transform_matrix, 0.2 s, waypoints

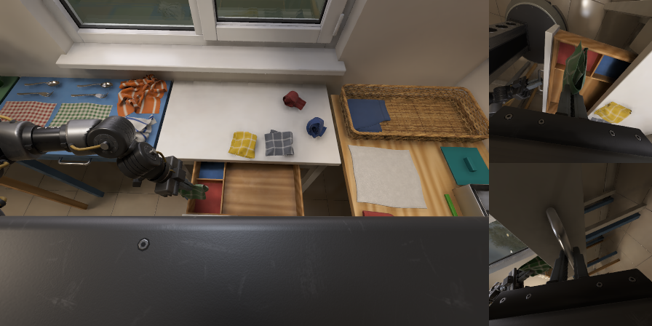R 206 -1 712, 84 50 -22, -26 0 -97, 12. L 332 191 899, 0 -35 -94, 100 0 -1, 3. Base. Head 0 64. Camera 113 1 1536, 43 0 -90, 0 -100 0
right matrix: 0.483 -0.260 0.836 0.206 -0.866 0.002 0.500 -0.001 -0.132 -0.966 -0.224 0.712; gripper: 0.012
left matrix: -0.005 1.000 -0.004 0.332 0.938 0.004 -0.346 0.191 -0.346 -0.005 -0.938 0.899; gripper: 0.003
base: 0.000 0.000 0.000
head: 0.001 1.121

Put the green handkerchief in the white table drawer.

right matrix: 0.485 -0.261 0.835 0.199 -0.866 -0.010 0.500 -0.003 -0.122 -0.965 -0.231 0.711; gripper: 0.007
left matrix: -0.005 1.000 -0.004 0.332 0.938 0.003 -0.346 0.190 -0.346 -0.005 -0.938 0.899; gripper: 0.004
